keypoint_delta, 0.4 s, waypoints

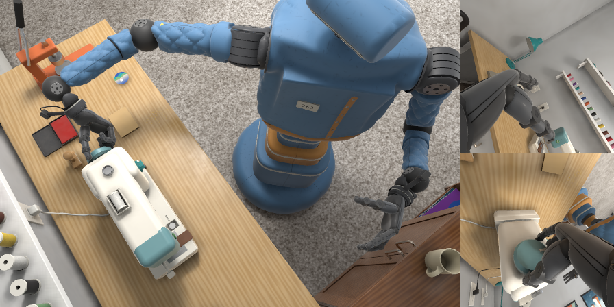R -381 969 341, 29 21 -93, 54 77 34, 51, tips 17 0 124, 28 93 125, 6 43 74, -13 40 67. L 347 887 126, -98 -17 -11, -10 -7 99, 96, tips 17 13 122, 29 -106 124, 6 -107 125, -18 -107 121. Camera 1180, 0 94 33, 100 0 0

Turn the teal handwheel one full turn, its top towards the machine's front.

R501501500509512507489487494t501528499i498473500m500500497r500500497 L500500500500500500500500500
